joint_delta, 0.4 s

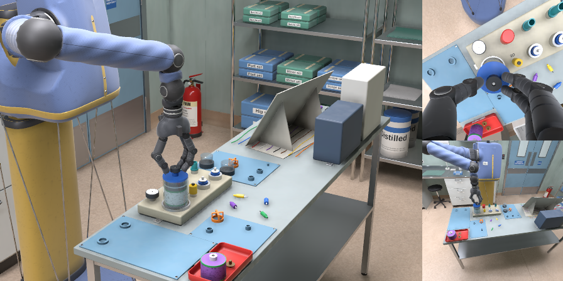R joints 108 43 -115 118 -73 6 104, 665 -218 144, 0 1 -100, 51 86 0, 36, tips 0 -30 176, 15 28 178, -15 29 178. Torso joints 794. Base. Camera 1766 -1875 1052, -46 80 -38, 87 50 0

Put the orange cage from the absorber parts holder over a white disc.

R507497496503500501511506t500497500i500504500m500502500 B500500500
